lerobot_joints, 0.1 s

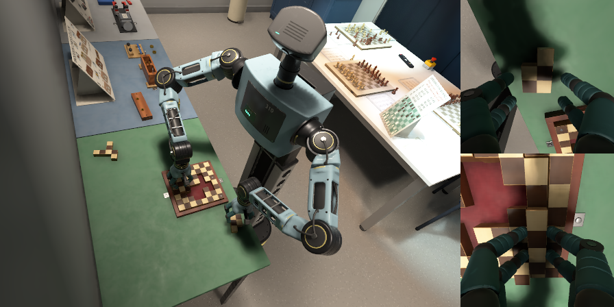R joints 56 39 -96 108 55 -73 89, 354 -114 44, 0 0 -100, 97 -22 0, 21, tips 19 -19 131, 19 18 130, -19 19 130, -19 -19 130. L joints 62 52 -116 132 -137 70 65, 236 156 56, -1 0 -100, 88 -48 -1, 61, tips 19 39 131, 19 -38 131, -19 -38 131, -19 38 131. Torso joints 792. Base. Camera 737 450 1101, -49 -42 -76, -79 59 18
{"right_j1.pos": 56.0, "right_j2.pos": 38.9, "right_j3.pos": -96.4, "right_j4.pos": 107.7, "right_j5.pos": 55.2, "right_j6.pos": -73.3, "right_j7.pos": 88.5, "right_grip.pos": 19, "right_thumb_x.pos": 18.5, "right_thumb_y.pos": -18.9, "right_thumb_z.pos": 130.8, "right_index_x.pos": 18.6, "right_index_y.pos": 18.5, "right_index_z.pos": 130.1, "right_middle_x.pos": -18.6, "right_middle_y.pos": 18.6, "right_middle_z.pos": 130.4, "right_ring_x.pos": -18.6, "right_ring_y.pos": -18.9, "right_ring_z.pos": 130.5, "left_j1.pos": 62.4, "left_j2.pos": 51.5, "left_j3.pos": -116.1, "left_j4.pos": 131.8, "left_j5.pos": -137.0, "left_j6.pos": 70.2, "left_j7.pos": 64.6, "left_grip.pos": 54, "left_thumb_x.pos": 18.6, "left_thumb_y.pos": 38.6, "left_thumb_z.pos": 131.3, "left_index_x.pos": 18.6, "left_index_y.pos": -38.2, "left_index_z.pos": 130.9, "left_middle_x.pos": -18.6, "left_middle_y.pos": -38.1, "left_middle_z.pos": 130.9, "left_ring_x.pos": -18.6, "left_ring_y.pos": 38.4, "left_ring_z.pos": 131.2, "t1.pos": 791.6, "forward.pos": 0.0, "left.pos": 0.0, "turn_left.pos": 0.0}

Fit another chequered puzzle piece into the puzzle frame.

{"right_j1.pos": 56.0, "right_j2.pos": 38.7, "right_j3.pos": -96.3, "right_j4.pos": 107.3, "right_j5.pos": 55.3, "right_j6.pos": -73.4, "right_j7.pos": 88.6, "right_grip.pos": 21, "right_thumb_x.pos": 18.5, "right_thumb_y.pos": -20.9, "right_thumb_z.pos": 130.8, "right_index_x.pos": 18.6, "right_index_y.pos": 20.5, "right_index_z.pos": 130.2, "right_middle_x.pos": -18.6, "right_middle_y.pos": 20.6, "right_middle_z.pos": 130.4, "right_ring_x.pos": -18.6, "right_ring_y.pos": -21.0, "right_ring_z.pos": 130.5, "left_j1.pos": 62.4, "left_j2.pos": 51.5, "left_j3.pos": -116.1, "left_j4.pos": 131.8, "left_j5.pos": -137.0, "left_j6.pos": 70.1, "left_j7.pos": 64.6, "left_grip.pos": 55, "left_thumb_x.pos": 18.6, "left_thumb_y.pos": 38.8, "left_thumb_z.pos": 131.3, "left_index_x.pos": 18.6, "left_index_y.pos": -37.6, "left_index_z.pos": 131.3, "left_middle_x.pos": -18.6, "left_middle_y.pos": -38.5, "left_middle_z.pos": 130.9, "left_ring_x.pos": -18.6, "left_ring_y.pos": 38.7, "left_ring_z.pos": 131.2, "t1.pos": 791.6, "forward.pos": -0.1, "left.pos": -0.1, "turn_left.pos": 0.0}
